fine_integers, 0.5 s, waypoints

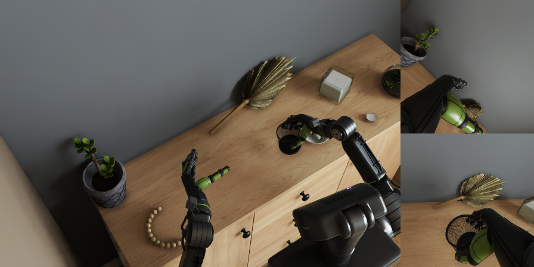R 505 -294 911, 20 55 -81, 94 -34 0, 72, tips 15 5 124, 21 92 125, 4 93 125, -12 89 122, -27 87 110. L 440 82 1163, 37 -93 3, -91 -36 18, 96, tips 15 12 123, 21 -106 124, 4 -106 125, -13 -107 122, -28 -104 102. Camera -197 469 2373, 50 -28 -82, -53 -85 -3
50459,-29431,91105,-22074,-15427,-7180,7215,1506,527,12431,2099,9160,12534,432,9323,12513,-1247,8865,12177,-2745,8705,10988,44004,8156,116324,15063,-8271,13679,9600,1500,1195,12310,2112,-10563,12425,398,-10616,12531,-1257,-10692,12153,-2816,-10435,10223

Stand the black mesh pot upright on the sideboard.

50485,-27525,87412,-21362,-14419,-8637,5778,1666,4529,11641,1987,6761,12431,418,7927,12412,-1208,8344,12173,-2781,8842,10916,43994,8115,116331,15052,-8269,13691,9600,1500,1195,12310,2112,-10562,12425,398,-10616,12531,-1257,-10692,12153,-2816,-10435,10223
